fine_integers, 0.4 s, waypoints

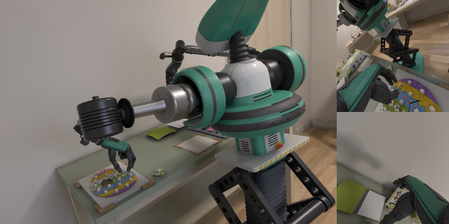R 603 -48 1122, 0 0 -100, 100 0 0, 96, tips 15 -12 123, 21 106 124, 4 106 125, -13 107 122, -28 104 102. L 263 424 922, -2 2 -100, 41 91 0, 16, tips 15 -31 124, 24 -63 126, 7 -63 125, -10 -40 66, -21 -39 59. Base. Camera -553 618 1354, 85 -44 -28, -50 -85 -17
60341,-4802,112197,-22212,-22212,15,9600,1496,-1202,12307,2110,10564,12424,395,10633,12532,-1254,10668,12163,-2815,10436,10223,26259,42385,92206,-6462,-30480,-156,1645,1462,-3115,12435,2369,-6259,12552,656,-6261,12514,-989,-4005,6578,-2115,-3946,5941,0,0,0

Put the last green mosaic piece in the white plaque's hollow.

60358,-4759,112218,-22208,-22216,15,9600,1492,-1200,12307,2112,10562,12425,393,10631,12533,-1256,10666,12164,-2816,10434,10224,23975,29657,91542,-13214,-28364,72,1642,1460,-3128,12434,2369,-6180,12544,653,-6180,12507,-994,-3993,6570,-2085,-3951,5954,-5,12,3
